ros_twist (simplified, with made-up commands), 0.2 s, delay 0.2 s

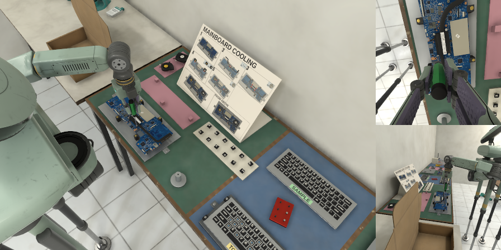R 506 161 150, 0 0 -100, 99 -14 0, 20. Base. Camera 227 -493 974, 38 45 -81, 76 -65 0

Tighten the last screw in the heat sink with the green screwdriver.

twist: {linear: {x: -0.001, y: -0.002, z: 0.000}, angular: {x: -0.01, y: 0.01, z: 0.23}}
gripper: {position: 0.000}
cmd_vel: {linear: {x: 0.000, y: 0.000}, angular: {z: 0.00}}
